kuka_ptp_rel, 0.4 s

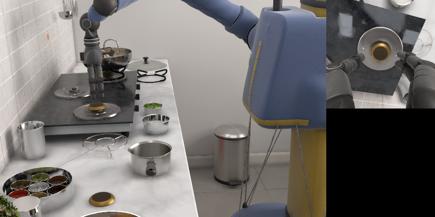R joints 126 -8 -121 70 -68 45 69, 822 213 175, -1 1 -100, -15 99 1, 85, tips 0 -54 176, 15 53 178, -15 53 178. Torso joints 525. Base. Camera 593 1902 658, -2 -95 -32, -100 3 -4

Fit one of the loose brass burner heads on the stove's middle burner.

PTP_REL {A1 -1.31, A2 -0.54, A3 -0.39, A4 -0.62, A5 0.15, A6 -0.77, A7 0.04}
GRIP(85.1)
